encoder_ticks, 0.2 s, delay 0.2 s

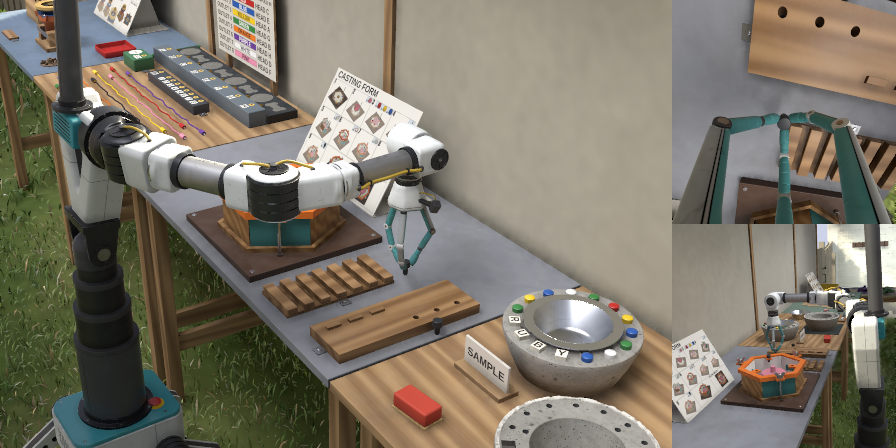R joints 101 71 -97 73 -88 90 22, 553 -518 59, 0 0 -100, -94 34 0, 16, tips 0 -14 199, 12 7 199, -12 8 199. Torso joints 305. Base. Camera -581 -1978 1138, 48 74 -47, 84 -55 -1
3195,2858,946,2879,1044,3072,2294,16,0,-14,199,12,7,199,-12,8,199,305,0,0,2048

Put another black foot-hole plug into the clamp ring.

3300,2827,919,3012,1078,3137,2418,1,0,1,194,-8,-4,190,8,-4,190,301,0,0,2048
